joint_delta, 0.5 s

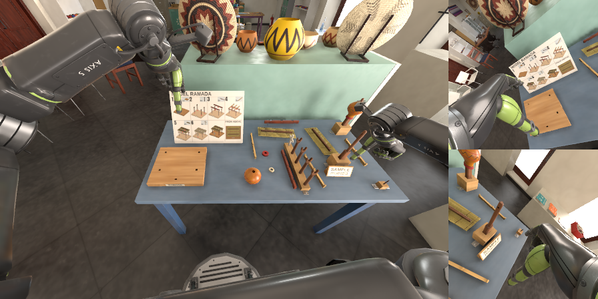R joints 70 86 -75 96 -128 91 -79, 387 -610 979, 0 0 -100, 1 -100 0, 72, tips 15 -12 123, 16 106 124, 6 43 75, -10 40 66, -21 39 60. L joints 101 24 -73 93 -113 97 -116, 534 60 1191, 0 0 -100, -100 0 0, 96, tips 15 12 123, 21 -106 124, 4 -106 125, -13 -107 122, -28 -104 102. Torso joints 454. Base. Head -8 48. Camera 99 -15 1422, 67 -9 -74, -14 -99 0

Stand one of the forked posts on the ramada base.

R498503499496502494497499t500500500i500500500m500500500r500500500l500500500 L502493499498499502503500 B557631450
